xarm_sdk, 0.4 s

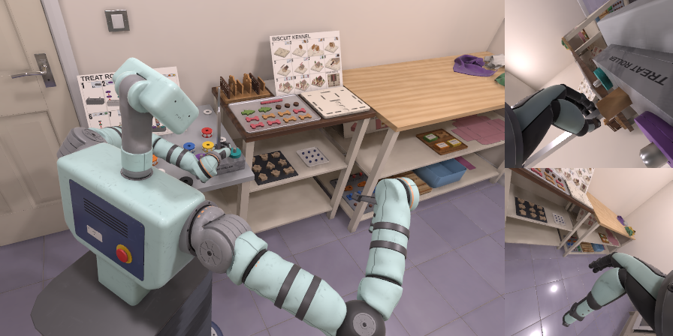R 430 -499 267, 0 0 -100, 100 0 0, 81, tips 13 -10 103, 18 89 104, 3 90 105. L 586 149 121, 62 76 -18, -78 62 -6, 7, tips 13 -29 104, 20 -48 105, 5 -50 104. Base. Camera -288 -478 942, 67 35 -65, 52 -85 8
right.set_servo_cartesian([430.3, -499.2, 267.2, -179.9, -0.1, 90.0])
right.set_gripper_position(850)
right.move_thumb(12.6, -10.4, 103.3)
right.move_index(17.8, 89.0, 104.3)
right.move_middle(3.4, 89.6, 105.3)
left.set_servo_cartesian([585.9, 148.9, 120.8, -162.2, 79.1, -110.8])
left.set_gripper_position(77)
left.move_thumb(12.9, -29.0, 104.0)
left.move_index(20.4, -48.2, 105.1)
left.move_middle(4.9, -49.5, 104.2)
base.move(0.0, 0.0, 0.0)

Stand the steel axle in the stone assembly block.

right.set_servo_cartesian([430.1, -499.2, 267.3, -179.9, -0.1, 90.0])
right.move_thumb(12.6, -10.3, 103.3)
left.set_servo_cartesian([584.9, 148.9, 114.2, -164.7, 78.9, -113.4])
left.set_gripper_position(0)
left.move_thumb(14.8, -43.0, 99.2)
left.move_index(18.6, -40.1, 102.0)
left.move_middle(4.9, -45.5, 102.2)
